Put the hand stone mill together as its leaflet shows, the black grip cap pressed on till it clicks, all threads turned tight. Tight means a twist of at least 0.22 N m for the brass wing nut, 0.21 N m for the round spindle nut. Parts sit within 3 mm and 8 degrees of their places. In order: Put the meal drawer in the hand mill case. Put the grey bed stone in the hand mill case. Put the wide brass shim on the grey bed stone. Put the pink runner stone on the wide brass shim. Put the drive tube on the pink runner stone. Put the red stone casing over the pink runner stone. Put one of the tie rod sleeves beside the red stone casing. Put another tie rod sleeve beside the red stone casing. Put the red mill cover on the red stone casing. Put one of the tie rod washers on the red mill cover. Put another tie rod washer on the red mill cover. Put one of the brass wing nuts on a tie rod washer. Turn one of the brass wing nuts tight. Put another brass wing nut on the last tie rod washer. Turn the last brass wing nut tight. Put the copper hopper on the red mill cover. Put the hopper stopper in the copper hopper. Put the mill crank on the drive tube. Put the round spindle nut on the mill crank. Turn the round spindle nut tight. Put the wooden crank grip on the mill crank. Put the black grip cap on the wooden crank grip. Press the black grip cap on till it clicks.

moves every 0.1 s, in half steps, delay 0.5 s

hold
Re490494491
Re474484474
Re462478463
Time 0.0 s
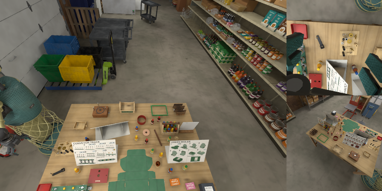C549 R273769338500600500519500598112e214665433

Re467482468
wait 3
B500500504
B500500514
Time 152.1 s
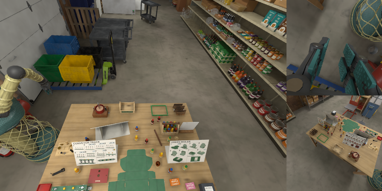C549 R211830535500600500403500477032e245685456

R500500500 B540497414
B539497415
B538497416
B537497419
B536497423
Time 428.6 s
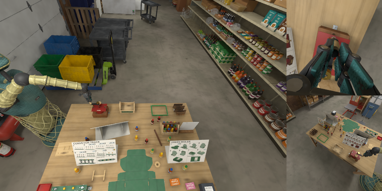C549 R352810493501600500497500600014e253696454

hold
hold
R498496501
R498500501500500500515
hold
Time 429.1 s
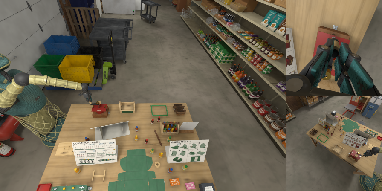C549 R352810493501600500497500600014e253695454

hold
R500500500
hold
hold
R500500500
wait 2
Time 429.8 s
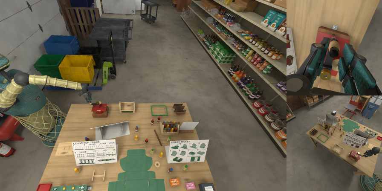C549 R352810493501600500497500600029e253695454

R500474500
R500444500500500500531
R499412502
R499398502
R500410500
R500438500
R500470500e495494495
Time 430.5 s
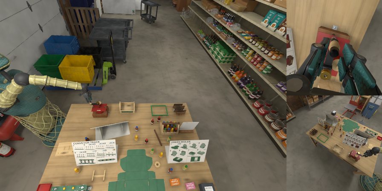C549 R352807493501600500497500600029e251693454

Re502500494
hold
hold
hold
hold
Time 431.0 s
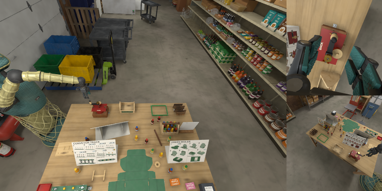C549 R352785493501600500497500600060e245687453

hold
hold
hold
hold
hold
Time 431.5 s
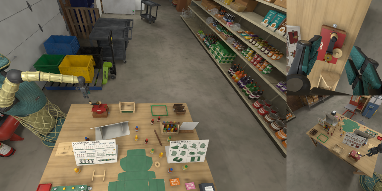C549 R352785493501600500497500600060e245687453

hold
hold
hold
hold
hold
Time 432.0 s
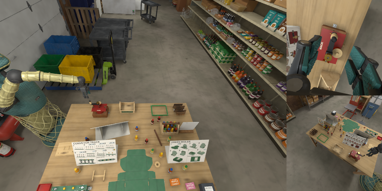C549 R352785493501600500497500600060e245687453

done
